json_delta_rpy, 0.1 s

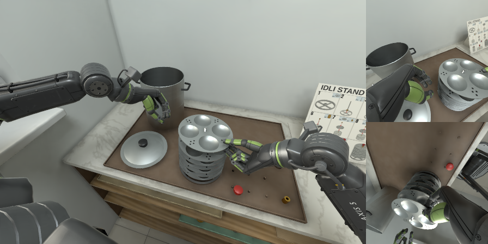R 430 29 1071, 26 96 -10, -4 -9 -100, 0, tips 14 42 123, 20 53 125, 5 52 125, -10 43 55, -22 42 50. L 433 251 1098, -1 -49 -87, -100 1 0, 12, tips 15 -33 125, 24 -60 125, 6 -60 125, -10 -40 66, -22 -39 59. Base. Camera 99 34 1440, 67 29 -68, 40 -92 0

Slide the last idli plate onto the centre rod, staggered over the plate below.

{"right": {"position": {"x": 0.2, "y": -0.1, "z": -4.5}, "rotation": {"roll": -3.1, "pitch": 0.8, "yaw": 0.0}}}
